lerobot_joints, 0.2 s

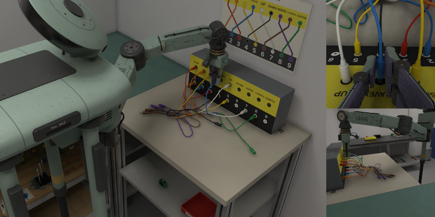R joints -39 107 86 68 -101 -93 -30, 866 34 145, 12 -1 -99, 1 100 -1, 11. Torso joints 618. Base. Camera -312 -833 997, 57 58 -58, 73 -68 3
{"j1.pos": -38.9, "j2.pos": 106.5, "j3.pos": 86.2, "j4.pos": 68.4, "j5.pos": -100.9, "j6.pos": -93.3, "j7.pos": -30.4, "grip.pos": 9, "t1.pos": 618.2, "forward.pos": 0.0, "left.pos": 0.0, "turn_left.pos": 0.0}

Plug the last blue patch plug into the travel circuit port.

{"j1.pos": -38.6, "j2.pos": 106.5, "j3.pos": 86.3, "j4.pos": 67.7, "j5.pos": -100.5, "j6.pos": -93.1, "j7.pos": -30.2, "grip.pos": 0, "t1.pos": 618.3, "forward.pos": -0.1, "left.pos": 0.0, "turn_left.pos": 0.0}
